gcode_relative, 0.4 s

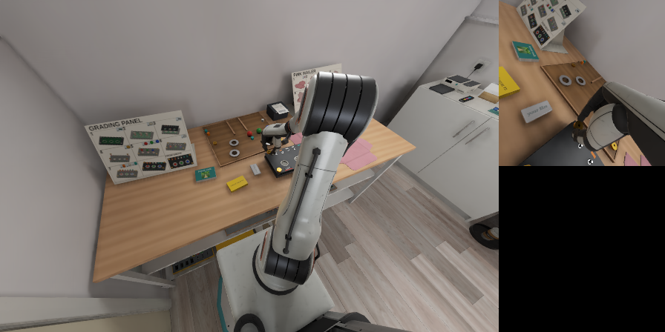R 554 -228 75, 2 2 -100, 91 42 2, 8, tips 22 45 177, 22 87 178, 9 62 94, -14 59 84, -30 58 76. Base. Camera 11 125 732, 58 -25 -78, -40 -92 0

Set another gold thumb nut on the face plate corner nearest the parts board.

G91 G1 X2.0 Y-0.8 Z-5.3 A0.0 B0.0 C0.0 S0.0
